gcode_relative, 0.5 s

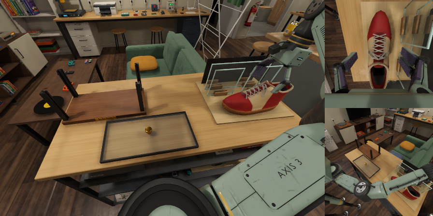R 711 -362 157, -4 17 -99, 98 22 -1, 106. Base. Head 6 47. Camera 235 8 468, 68 7 -73, 10 -100 0

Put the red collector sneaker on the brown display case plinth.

G91 G1 X-0.1 Y-0.1 Z-69.3 A-0.1 B-0.4 C0.0 S98.1
